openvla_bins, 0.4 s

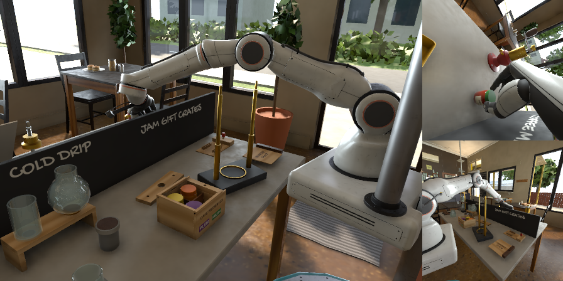R -249 -23 1271, 32 77 55, -45 -39 80, 21, tips 21 37 177, 21 97 178, 9 61 105, -14 57 93, -30 56 84. Base. Camera 1322, 4 -92 -38

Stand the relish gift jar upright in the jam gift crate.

128 128 128 128 128 128 8 129 141 124 130 116 124 128 127 122 128 128 123 128 129 124 128 128 128
